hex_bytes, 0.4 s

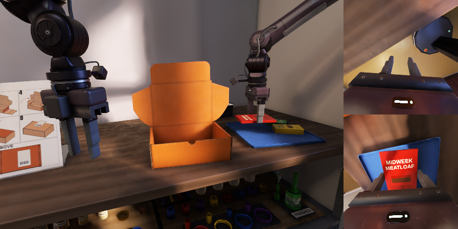R 324 218 727, 0 100 0, 4 0 100, 90. L -180 152 336, 0 100 0, 94 0 -34, 40. Base. Camera 293, -1 26 97, 100 5 0

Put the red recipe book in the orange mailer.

8017FF7678008008003A7800800800800800800A3A800800800
